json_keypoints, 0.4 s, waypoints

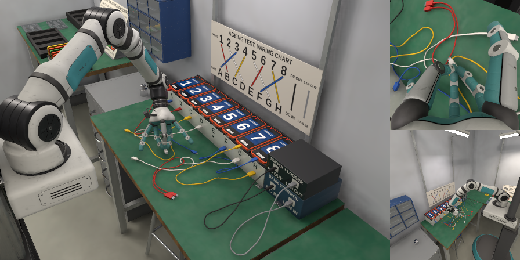R 497 187 39, -24 -60 -76, 28 71 -65, 0, tips 0 -6 145, 90 -29 145, 7 5 145, -7 6 145, -99 -32 140. Base. Camera 29 -805 861, 43 70 -57, 85 -53 -1
{"arm": {"points": [526.2, 259.1, 130.4, 494.7, 179.9, 45.3, 500.3, 194.1, 32.4], "thumb": [0.0, -6.0, 144.6], "index": [90.4, -29.4, 144.5], "middle": [6.8, 5.0, 145.5], "ring": [-7.2, 5.9, 145.2], "little": [-99.1, -32.2, 140.5]}, "base": [0.0, 0.0, 0.000]}

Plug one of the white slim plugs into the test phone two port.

{"arm": {"points": [526.4, 259.2, 132.3, 495.0, 180.0, 47.2, 500.6, 194.2, 34.2], "thumb": [0.0, -2.3, 142.6], "index": [89.4, -28.7, 145.2], "middle": [2.3, 2.7, 143.3], "ring": [-2.4, 3.9, 143.0], "little": [-95.6, -31.2, 142.3]}, "base": [0.0, -0.2, 0.000]}
